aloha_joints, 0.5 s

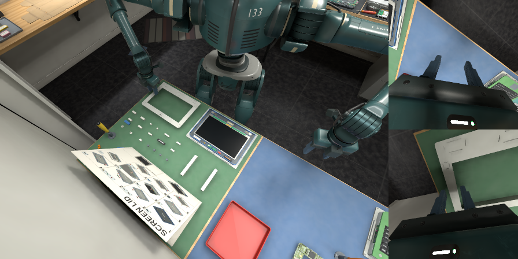R joints 60 99 -112 135 -129 52 -113, 185 -374 39, 0 0 -100, 31 95 0, 34. L joints 106 84 -117 115 -93 80 -146, 366 400 174, 0 1 -100, -4 100 0, 56. Torso joints 459. Base. Camera 719 87 802, -43 -19 -88, -33 94 -4
[1.854, 1.459, -2.039, 2.008, -1.628, 1.388, -2.556, 0.51, 1.039, 1.721, -1.951, 2.355, -2.257, 0.913, -1.971, 0.31, 0.459, 0.000, 0.000, 0.000]

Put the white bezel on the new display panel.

[1.854, 1.459, -2.039, 2.008, -1.628, 1.388, -2.556, 0.51, 1.024, 1.689, -1.968, 2.328, -2.287, 0.889, -1.942, 0.31, 0.459, 0.000, 0.000, 0.000]
